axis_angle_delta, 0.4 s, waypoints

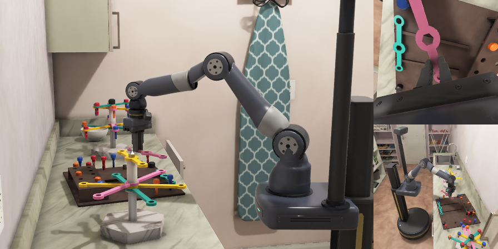R 609 -203 163, 0 1 -100, 65 76 1, 15. Base. Camera 415 1727 633, 0 -98 -19, -100 0 0

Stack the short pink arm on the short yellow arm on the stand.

position: -0.1 11.7 6.0; rotation: 0.01 -0.01 1.00 25.9; gripper: 0.0
base: 0.0 0.0 0.0
